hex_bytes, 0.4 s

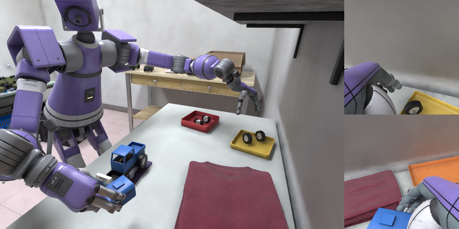R -134 346 349, 46 73 51, 74 0 -67, 46, tips 15 17 124, 24 78 125, 6 78 125, -10 44 56. L 353 321 819, 11 94 -33, -95 0 -31, 96, tips 15 12 123, 21 -102 125, 4 -106 125, -13 -107 122. Base. Camera 475, 1 39 92, 100 -2 0

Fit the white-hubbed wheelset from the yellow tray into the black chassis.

800800800800800800AE180080080080080080080080080080080080080A798881800800800000800800800800800800800800800800800800804802800
